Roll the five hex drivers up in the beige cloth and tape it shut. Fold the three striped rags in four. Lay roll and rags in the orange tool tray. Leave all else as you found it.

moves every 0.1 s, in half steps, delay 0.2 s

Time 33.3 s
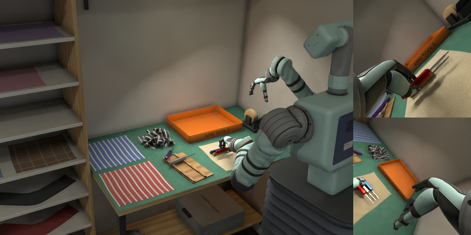C526 R600683679500600500441500581080t513490603i518589604m503590605e668688657 L563747663478588541542547423011t513473604i517450605m503450605e567712554

L500506497
L501502498
L501500498
hold
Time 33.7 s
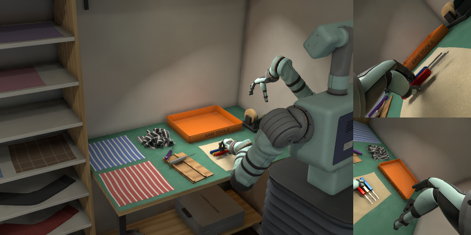C526 R600683679500600500441500581080t513490603i518589604m503590605e668688657 L563749663478588541542547423011t513473604i517450605m503450605e567712554

hold
Lt500491497i500506498m500503499
Lt500501500i500501500m500501500
Li500499500m500499500
Lt500501500i500498500m500498500
Lt500501500i500497500m500497500
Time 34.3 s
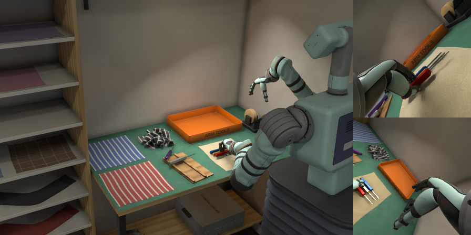C526 R600683679500600500441500581080t513490603i518589604m503590605e668688657 L563749663478588541542547422013t512475604i517449605m503449605e567712554

Lt500502500i500497500m500497500
Lt500503500i500496500m500496500
Lt500502500
hold
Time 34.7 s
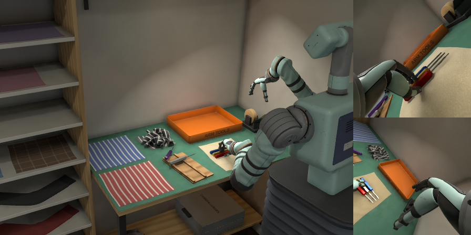C526 R600683679500600500441500581080t513490603i518589604m503590605e668688657 L563749663478588541542547422018t512477604i517446605m503446605e567712554

hold
hold
Li501499500
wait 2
L501494496t500504500i500496500m500496500
L501490496i500497500
L502482494
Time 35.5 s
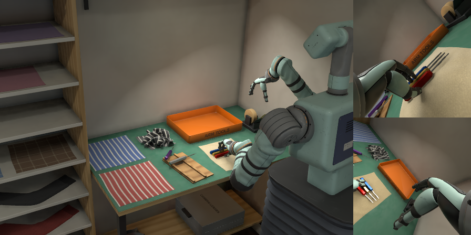C526 R600683679500600500441500581080t513490603i518589604m503590605e668688657 L563749663478588541542547422023t512478604i518443605m503443605e567712554

L503476492
L505470493
L501466491
L491466489
